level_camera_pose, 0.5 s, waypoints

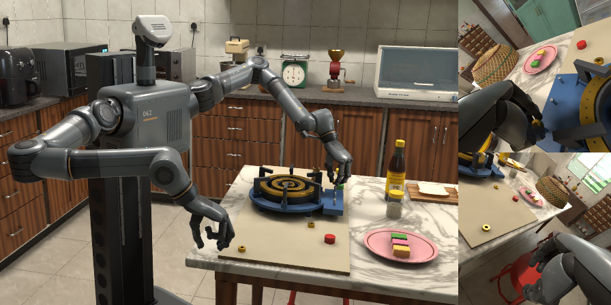R -34 558 1061, 0 100 0, 100 0 8, 30, tips 17 23 123, 26 70 125, 6 70 124, -13 40 66. L 386 581 1588, -1 100 0, -61 0 79, 11, tips 17 -30 123, 24 -57 125, 6 -59 125, -13 -42 57. Base. Camera 681, 1 29 96, 100 -2 0
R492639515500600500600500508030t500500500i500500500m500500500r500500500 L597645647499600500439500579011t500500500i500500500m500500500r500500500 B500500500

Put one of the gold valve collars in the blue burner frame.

R491639515500600500600500508031 L597648647500600500439500579000t503474490i499513495m500515493r500499500
